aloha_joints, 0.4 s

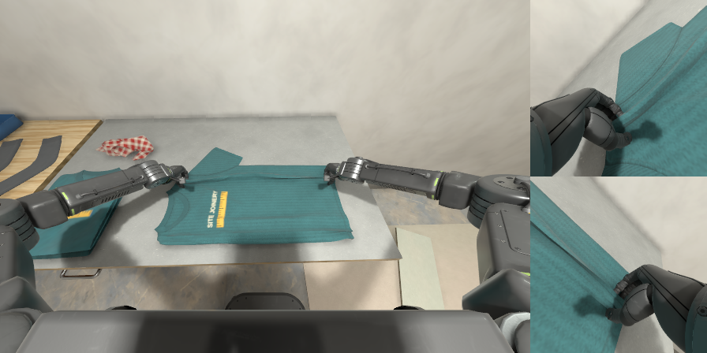R joints 73 51 -106 89 38 -38 68, 578 -266 814, 0 0 -100, 100 3 0, 22, tips 13 21 105, 18 56 106, 3 55 105, -11 51 102, -23 56 92. L joints 63 60 -93 88 42 -36 57, 565 338 814, 1 0 -100, -100 -3 -1, 23, tips 13 -20 104, 18 -57 106, 4 -55 105, -11 -52 102, -23 -76 91. Torso joints 749. Base. Head 0 52. Camera 128 0 1412, 62 0 -79, 0 -100 0
[1.100, 1.040, -1.621, 1.532, 0.728, -0.628, 0.991, 0.29, 0.013, -0.020, 0.104, 0.018, -0.057, 0.106, 0.004, -0.055, 0.105, -0.011, -0.052, 0.102, -0.023, -0.076, 0.091, 1.277, 0.886, -1.858, 1.548, 0.670, -0.659, 1.195, 0.27, 0.013, 0.021, 0.105, 0.018, 0.056, 0.106, 0.003, 0.055, 0.105, -0.011, 0.051, 0.102, -0.023, 0.056, 0.092, 0.749, 0.000, 0.000, 0.000, 0.000, 0.906]

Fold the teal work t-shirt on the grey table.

[1.094, 1.053, -1.621, 1.554, 0.724, -0.637, 0.997, 0.13, 0.013, -0.024, 0.104, 0.018, -0.047, 0.105, 0.004, -0.047, 0.105, -0.011, -0.043, 0.102, -0.023, -0.076, 0.091, 1.267, 0.900, -1.856, 1.573, 0.648, -0.669, 1.211, 0.07, 0.012, 0.029, 0.105, 0.018, 0.046, 0.106, 0.003, 0.047, 0.105, -0.011, 0.043, 0.102, -0.023, 0.046, 0.092, 0.749, 0.000, 0.000, 0.000, -0.001, 0.906]
